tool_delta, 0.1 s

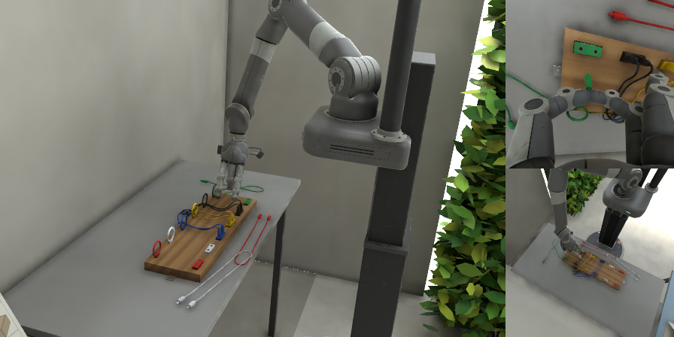R -34 772 1756, -6 99 -13, -15 -14 -98, 0, tips 0 -11 158, 30 103 173, 0 7 161, -30 94 176. Base. Camera 851, 2 37 93, 100 -6 0

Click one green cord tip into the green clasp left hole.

R512511495508497475500t500524481i500505497m500463465r500500500 B500500500
